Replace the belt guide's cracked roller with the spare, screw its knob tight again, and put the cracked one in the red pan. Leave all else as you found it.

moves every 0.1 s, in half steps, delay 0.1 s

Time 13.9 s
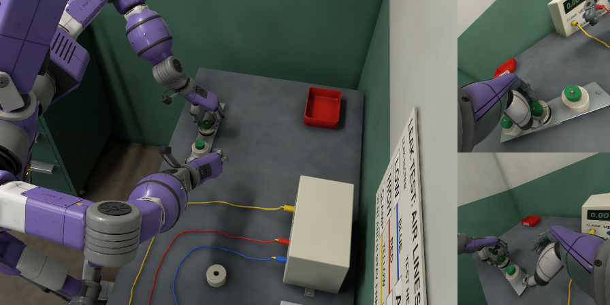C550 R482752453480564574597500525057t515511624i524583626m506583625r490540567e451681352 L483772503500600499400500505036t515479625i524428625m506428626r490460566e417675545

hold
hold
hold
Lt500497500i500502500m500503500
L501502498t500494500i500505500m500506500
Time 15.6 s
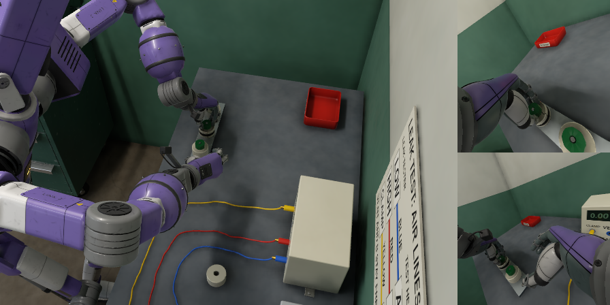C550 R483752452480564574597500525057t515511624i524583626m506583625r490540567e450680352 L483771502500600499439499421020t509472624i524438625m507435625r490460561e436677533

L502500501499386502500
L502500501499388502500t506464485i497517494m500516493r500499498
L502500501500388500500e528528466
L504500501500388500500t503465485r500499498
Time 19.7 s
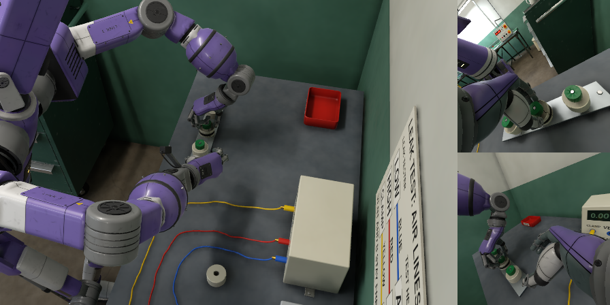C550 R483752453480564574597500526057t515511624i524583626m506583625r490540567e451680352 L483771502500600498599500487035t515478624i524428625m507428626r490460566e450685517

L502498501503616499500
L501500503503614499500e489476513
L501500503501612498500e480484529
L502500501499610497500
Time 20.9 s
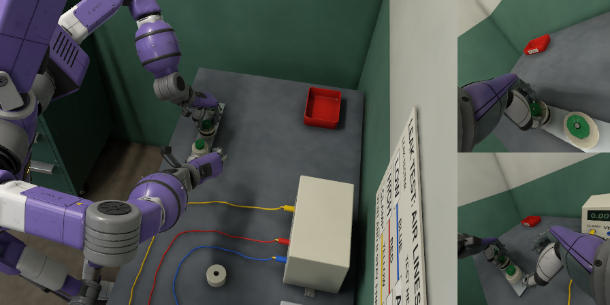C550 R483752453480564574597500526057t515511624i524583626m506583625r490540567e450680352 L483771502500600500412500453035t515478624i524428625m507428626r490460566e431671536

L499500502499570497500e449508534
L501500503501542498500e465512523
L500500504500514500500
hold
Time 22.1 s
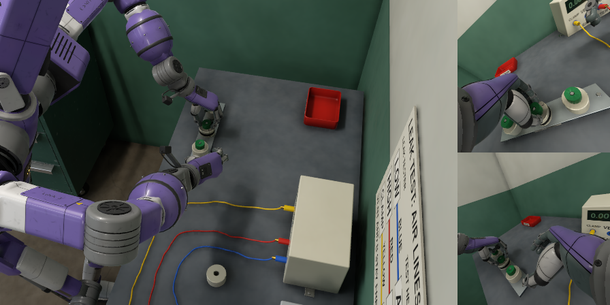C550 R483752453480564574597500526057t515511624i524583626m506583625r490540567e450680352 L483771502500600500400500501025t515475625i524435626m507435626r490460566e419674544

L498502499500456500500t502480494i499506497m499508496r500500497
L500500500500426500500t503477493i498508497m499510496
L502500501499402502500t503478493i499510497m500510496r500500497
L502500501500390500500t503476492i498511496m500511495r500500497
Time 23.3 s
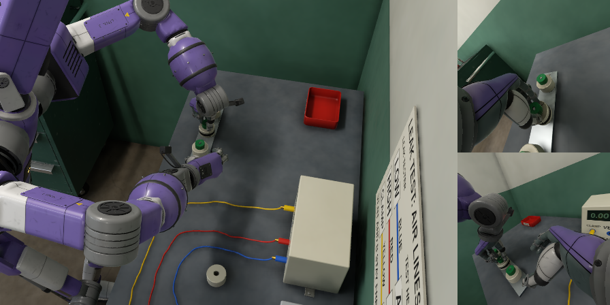C550 R483752453480564574597500525057t515511624i524583626m506583625r490540567e450680352 L483771502500600499548499412021t515472624i524436625m506436625r490459557e448681520

L500500500500386500500
L500500500500388500500e497530507
L500500500500388500500
L500500500500388500500
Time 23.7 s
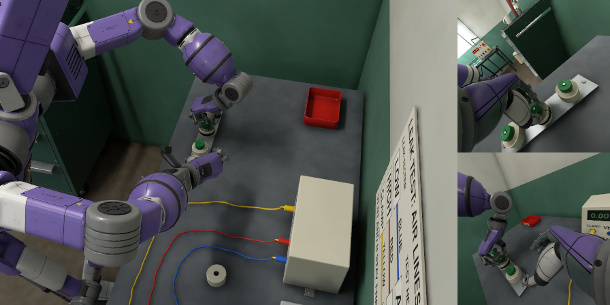C550 R483752453480564574597500526057t515511624i524583626m506583625r490540567e450680352 L483771502500600500597500477021t515472624i524436625m506436625r490458556e450686518

L500500500498390499500
L500500500498388499500
L500500500500388500500e459488551
L500498500500388500500e451474554
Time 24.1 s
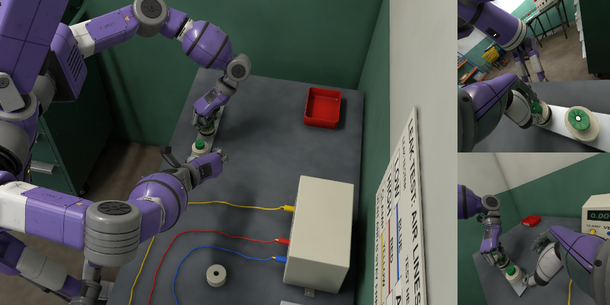C550 R483752453480564574597500526057t515511624i524583626m506583625r490540567e450680352 L483771502500600500582500557021t515472624i524436625m506436625r490458556e445689525

L500500500498390499500
L500500500498390499500
L500500500498386499500
L500500500500388500500i497514495r500499500
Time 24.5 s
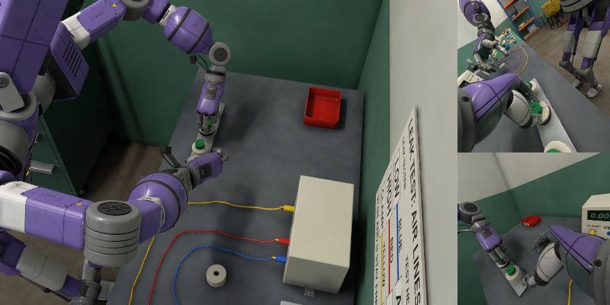C550 R483752453480564574597500526057t515511624i524583626m506583625r490540567e450680352 L483771502500600500513500599021t515472624i524436625m506436625r490458556e432684537

L500500500500392500500
L500500500498412499500
L502498501498434499500
L502498501498464499500
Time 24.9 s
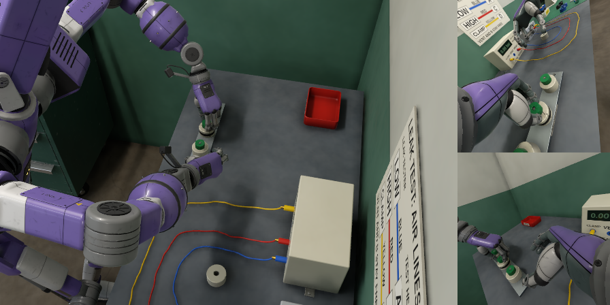C550 R483752453480564574597500526057t515511624i524583626m506583625r490540567e450680352 L483771502500600499445500583021t515472624i523436625m506436625r490457556e418680546

hold
L502500501500498500500
Le497506503
hold
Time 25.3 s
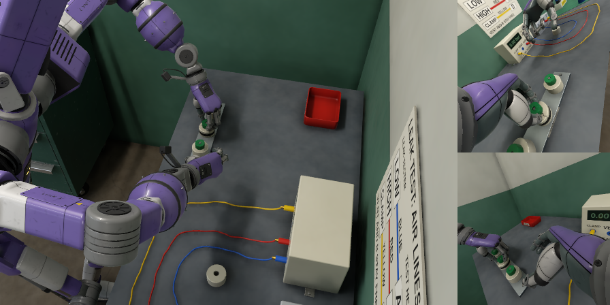C550 R483752453480564574597500526057t515511624i524583626m506583625r490540567e450680352 L483771502500600499436501577021t515472624i523436625m506436625r490457556e417677546

hold
hold
L500500500500502500500t501479494i499511497m500509496
L500500500500508500500t500493498i500504499m500503499
L500500500500522500500t500501500i500499500m500499500
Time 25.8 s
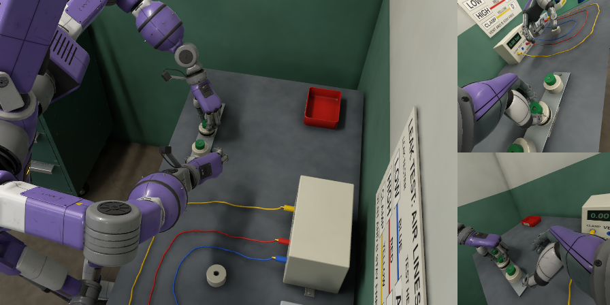C550 R483752453480564574597500526057t515511624i524583626m506583625r490540567e450680352 L483771502500600499437501578021t515472624i523436625m506436625r490457556e416678546

L500500500500542500500t500501500i499499500m500499500
L500500500500572500500t500501500i499498500m500498500
L500500500500596500500t499502500i500498500m500498500
L500502500500608500500t499505500i500495500m500494500r500501501
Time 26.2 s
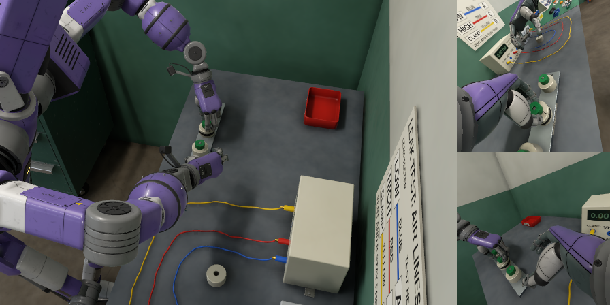C550 R483752453480564574597500525057t515511624i524583626m506583625r490540567e450680352 L483771502500600500465500594026t516474624i523433626m505434626r490457556e420682545

L501500498501614498500i500494500m500493500r500502505
L501500498501614498500t500503500i500497500m501496500r500503507
L500500500502614501500r500502506e574512430
L500500500502612501500t500499500r500501505
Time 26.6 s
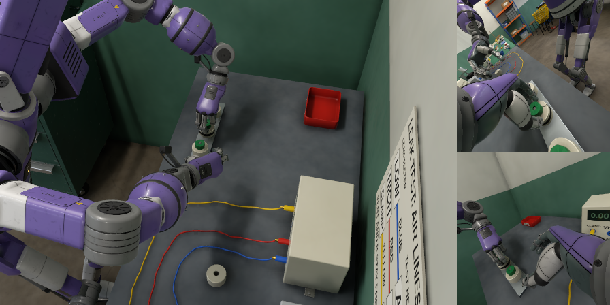C550 R483752453480564574597500525057t515511624i524583626m506583625r490540567e450680352 L483771502501600499544500590036t515479624i523427626m506428626r490459561e436685534

L500500500502614501500r500500503
L500500500503614499500
L499502502503612499500e531490454
L499500502503612499500
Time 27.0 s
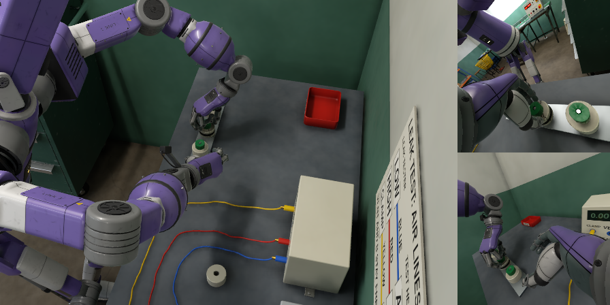C550 R483752453480564574597500525057t515511624i524583626m506583625r490540567e450680352 L483771502500600498596500527035t515478624i523428626m506428626r490460565e448685520

L502498501503616499500
L502498501503614497500
L499500502503610499500e494478504
L499500502501612498500e486484520
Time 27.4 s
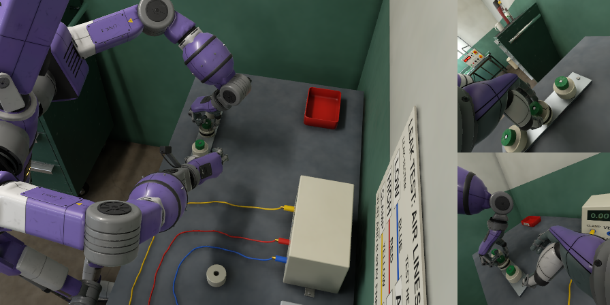C550 R483752453480564574597500526057t515511624i524583626m506583625r490540567e450680352 L483771502500600499585499447035t515478624i523428626m506428626r490460565e452680514

L501500503501610498500
L502498501501612498500e479472526
L500500500501610498500
L500500500501612498500
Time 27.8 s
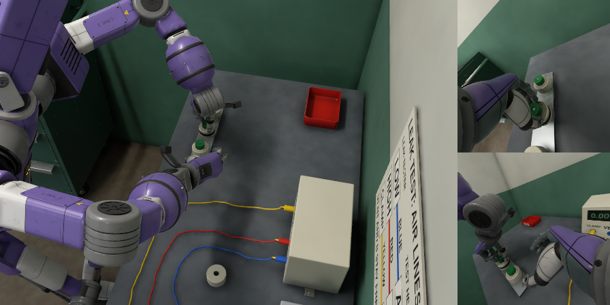C550 R483752453480564574597500526057t515511624i524583626m506583625r490540567e450680352 L483771502500600499518499402035t515478624i523428626m506428626r490460566e448676519

L500500500500612500500e455478551
L500500500500608500500
L500500500499610497500
L500498500499610497500
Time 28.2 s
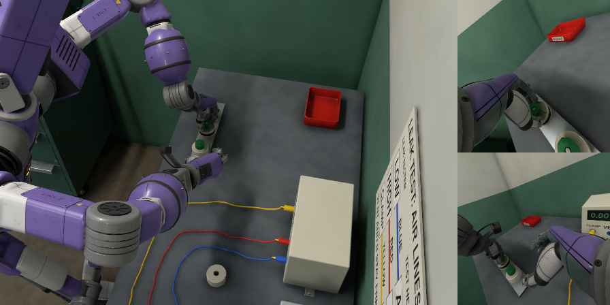C550 R483752453480564574597500526057t515511624i524583626m506583625r490540567e450680352 L483771502499600500439500421035t515478624i523428626m506428626r490460566e439671529

L499500502498608499500
L499500502498594499500
L499500502498570499500e450508535
L501500503501540498500
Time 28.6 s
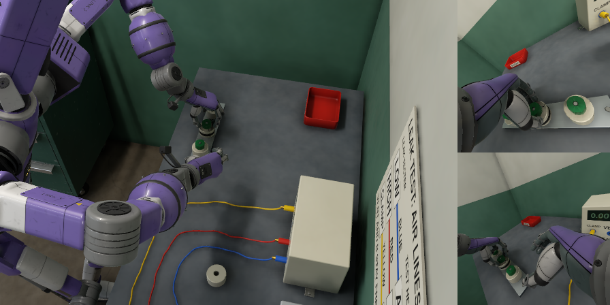C550 R483752453480564574597500526057t515511624i524583626m506583625r490540567e450680352 L483771502500600500401500487035t515478624i523428626m506428626r490460566e424669540

hold
hold
hold
Lt500498500i500504500m500504500e493506506
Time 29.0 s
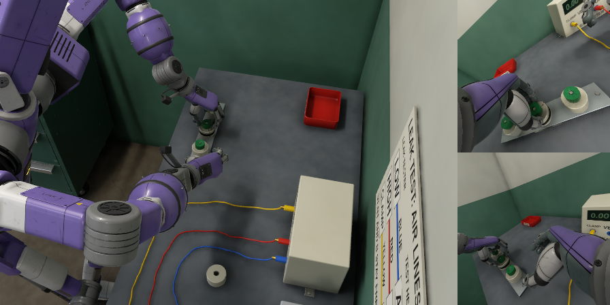C550 R483752453480564574597500526057t515511624i524583626m506583625r490540567e450680352 L483771502500600500400500505035t515478624i523428626m506428626r490460566e421670542

Lt500495500i500506500m500506500
Li500506500m500506500e493510506
L500500500499498502500t500496500i500506499m500506499
L500500500499494502500t500501500i500506500m500506500
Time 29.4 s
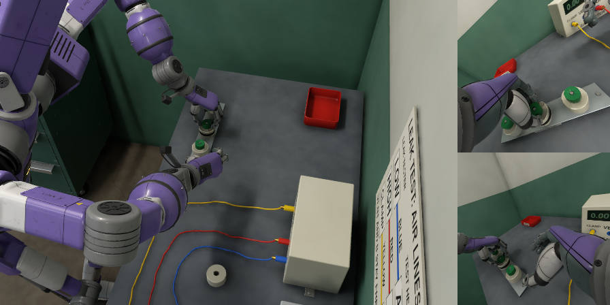C550 R483752453480564574597500526057t515511624i524583626m506583625r490540567e450680352 L483771502500600500400500504026t515475624i523433626m506433626r490460566e420672543

L500500500500490500500t500495499i500503499m500503499
L500500500500474500500t501484496i499507498m499507497r500500498
L500502500500456500500t503473491i498511496m499511494r500500497
L500500500500426500500t504472490i498513495m499513494
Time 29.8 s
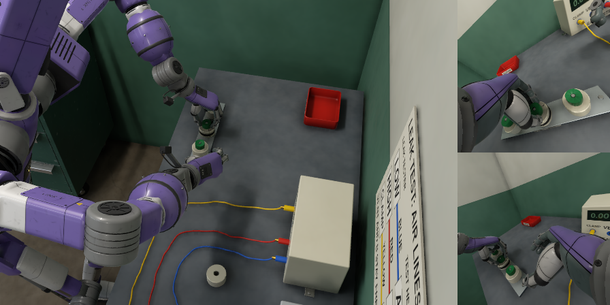C550 R483752453480564574597500526057t515511624i524583626m506583625r490540567e450680352 L483771502500600499400500494023t514474624i524436625m506435626r490460565e421673543

L502500501500400500500t504472490i498514495m500514494r500500497
L502500501500388500500r500500497
L502498501502390501500
L500500500502388501500m499513495r500499497e569514437
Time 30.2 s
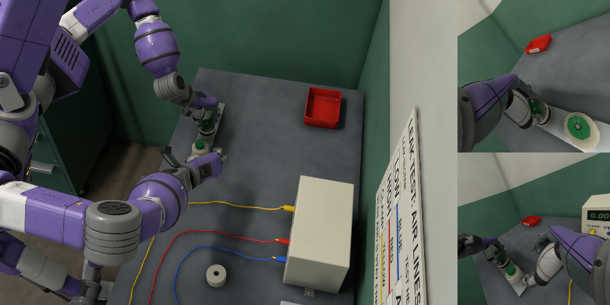C550 R483752453480564574597500526057t515511624i524583626m506583625r490540567e450680352 L483771502500600499425499434021t515473624i524437625m507436625r490460561e433674535

L500500500500388500500
L502500501499386502500
L502500501499390502500r500499498
L500500500499388502500e527530468
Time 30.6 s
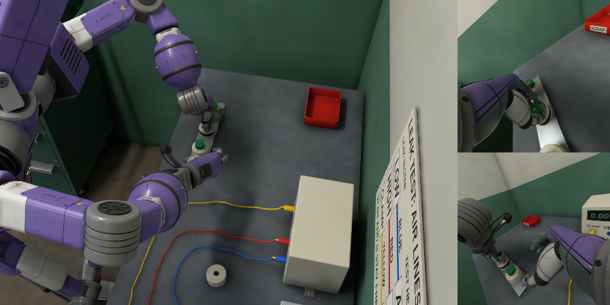C550 R483752453480564574597500526057t515511624i524583626m506583625r490540567e450680352 L483771502500600499499499400021t515472624i524437625m506436625r490459558e445678523

L500500500499390502500
L500500500500386500500r500499499
L500500500500390500500
L500500500500388500500
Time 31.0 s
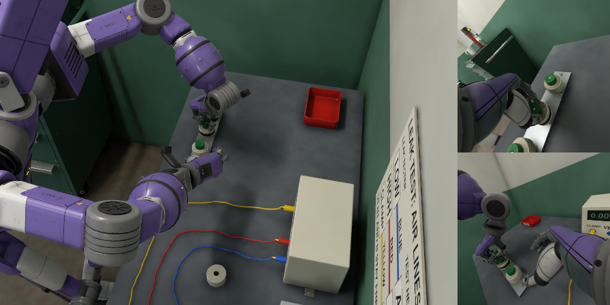C550 R483752453480564574597500525057t515511624i524583626m506583625r490540567e450680352 L483771502500600499573499432021t515472624i524437625m506436625r490458556e450683518

L500500500499390502500
L500500500499386502500
L500500500500388500500e474518539
L500500500500388500500
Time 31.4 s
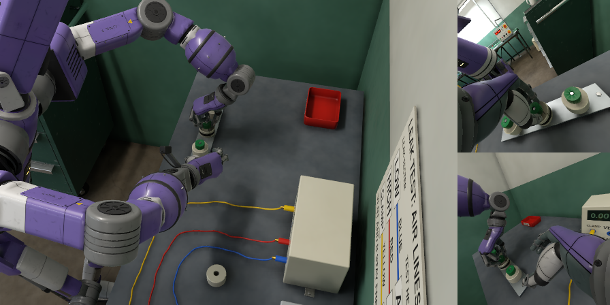C550 R483752453480564574597500525057t515511624i524583626m506583625r490540567e450680352 L483771502500600500600500508021t515472624i524437625m506436625r490457556e449688520

L500498500498388499500e458486553
L502498501498386499500
L502500501500390500500e442472557
L500500500500388500500
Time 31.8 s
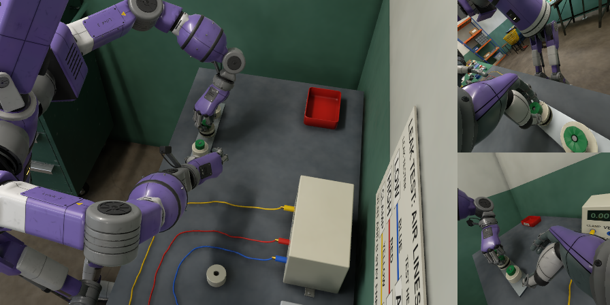C550 R483752453480564574597500526057t515511624i524583626m506583625r490540567e450680352 L483771502500600500561500579021t515472624i524436625m506436625r490457556e440686531

L500500500500390500500
L500500500498386499500
Re500498500 L500500500499392497500e425484544
L500500500498410499500
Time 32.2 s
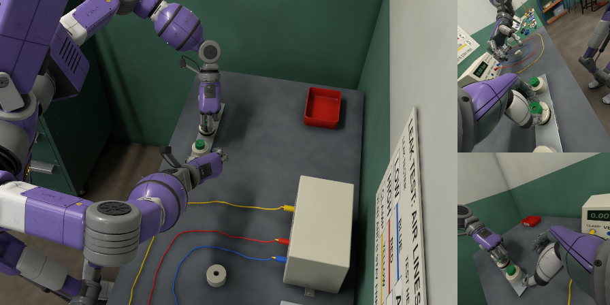C550 R483752453480564574597500526057t515511624i524583626m506583625r490540567e450680352 L483771502499600500482500598021t515472624i524436625m506436625r490457556e424681543

L500500500498434499500
L500500500500464500500
hold
hold
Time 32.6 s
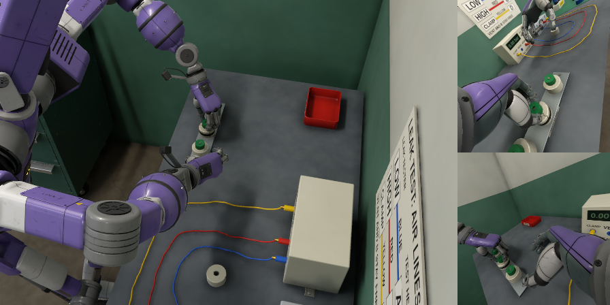C550 R483752453480564574597500526057t515511624i524583626m506583625r490540567e450680352 L483771502500600499437501577021t515472624i524436625m506436625r490457556e417676546

hold
L500500500500502500500t502486496i498508498m500507497
L500500500500508500500t500501500i500501500m500501500
L500500500500522500500i500499500m500499500
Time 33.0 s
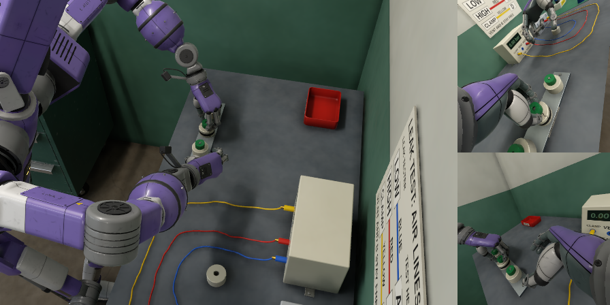C550 R483752453480564574597500526057t515511624i524583626m506583625r490540567e450680352 L483771502500600499437501578022t515473624i524436625m506436625r490457556e417676546

L500500500500542500500t500501500i500499500m500498500
L500500500500572500500t500501500i500498500m500498500
L500500500500598500500t499502500i500498500m500497500
L500500500500612500500t499505500i500494500m500493500r500501504
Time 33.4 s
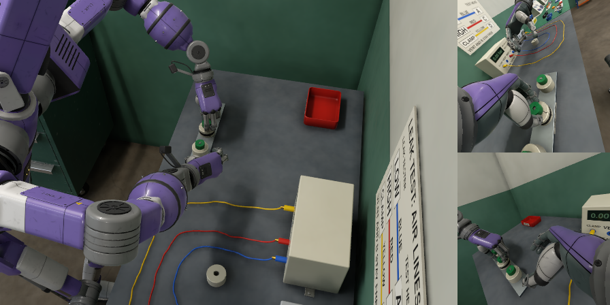C550 R483752453480564574597500526057t515511624i524583626m506583625r490540567e450680352 L483771502500600500473500596027t516475624i524433626m506433626r490457556e420681545

L501500498500612500500t499504500m500494499r500502506e580516443
L501500498500612500500t500502500i500497500m500497500r500503507
L500500500500612500500r500501505
L502500501503612499500r500500504
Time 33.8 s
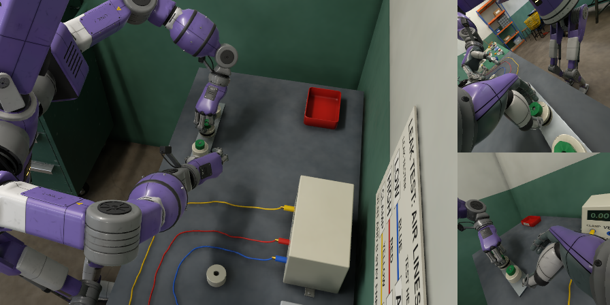C550 R483752453480564574597500525057t515511624i524583626m506583625r490540567e451680352 L483771502500600499553501585036t515479624i524428626m506427625r490460563e437685534

L501500498503614499500
L500500500503612499500e541496443
L501500503503612499500
L501500503503614499500i499500500
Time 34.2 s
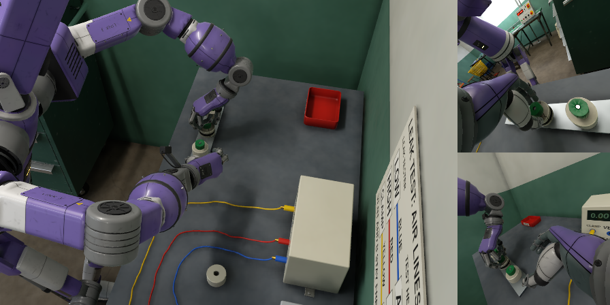C550 R483752453480564574597500526057t515511624i524583626m506583625r490540567e451680352 L483771502500600498598500518036t515479624i524428626m506428626r490459566e448685520

L502500501503612499500e513474473
L500500500503614499500
L499498502503614497500e497480503
L501498503501614496500e486482520
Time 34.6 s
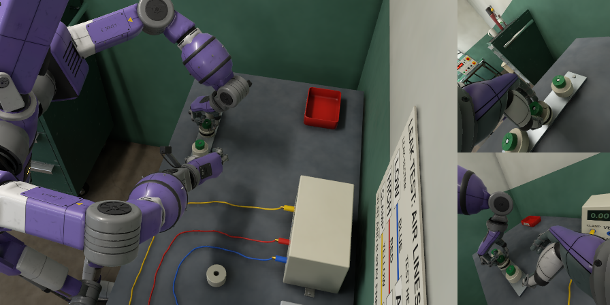C550 R483752453480564574597500526057t515511624i524583626m506583625r490540567e451680352 L483771502500600499579500438036t515479624i523428626m506428626r490459566e452680514

L502500501501610498500
L500500500500610500500e478482530
L500500500500612500500e467490547
L500500500501610498500
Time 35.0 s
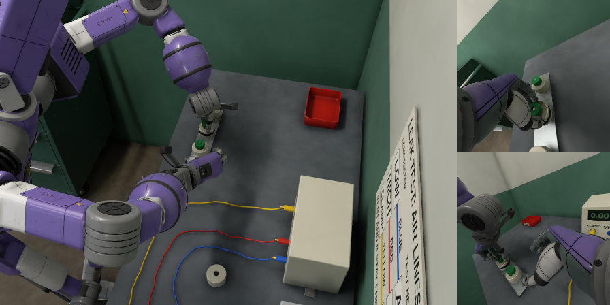C550 R483752453480564574597500526057t515511624i524583626m506583625r490540567e450680352 L483771502499600499508499400036t515479624i523428626m506428626r490459566e448676519

L500498500501614498500e451486556
L500500500501612498500
L500500500499610497500
L500500500498612499500
